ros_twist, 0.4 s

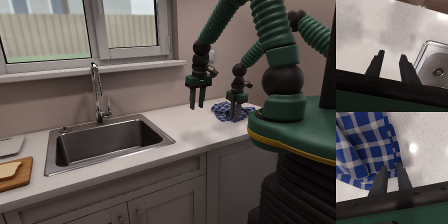R 513 -50 932, 7 0 -100, -99 -15 -7, 21. L 451 241 1062, 17 0 -99, 0 100 0, 35. Base. Camera -354 761 1339, 87 -40 -30, -43 -90 -5

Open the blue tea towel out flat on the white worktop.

right_twist: {linear: {x: 0.023, y: 0.010, z: 0.007}, angular: {x: -0.01, y: 0.05, z: 0.01}}
right_gripper: {position: 0.044}
left_twist: {linear: {x: 0.000, y: 0.000, z: 0.000}, angular: {x: 0.00, y: 0.00, z: 0.00}}
left_gripper: {position: 0.035}
cmd_vel: {linear: {x: 0.000, y: 0.000}, angular: {z: 0.000}}
